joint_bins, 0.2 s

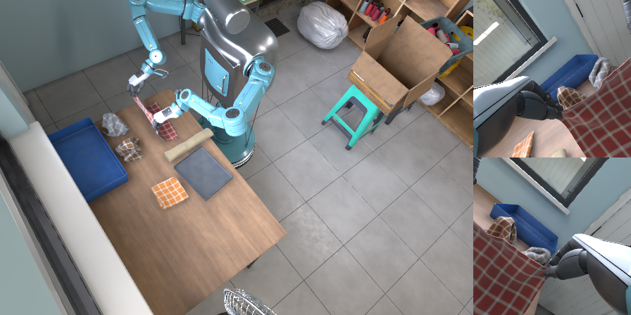R joints 115 36 -126 125 25 -69 117, 534 -133 152, 29 7 -96, 96 -4 29, 0, tips 13 43 125, 17 51 125, 3 49 125. L joints 106 33 -115 120 26 -70 108, 543 87 153, 28 -10 -95, -96 4 -29, 0, tips 16 -41 126, 26 -47 125, 5 -47 125. Torso joints 256. Base. Camera 932 908 1505, -39 -31 -87, -78 61 13

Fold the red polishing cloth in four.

113 130 134 120 115 128 125 0 128 128 128 128 128 128 128 128 128 122 126 126 120 117 132 131 1 128 128 128 128 128 128 128 128 128 128 128 128 128
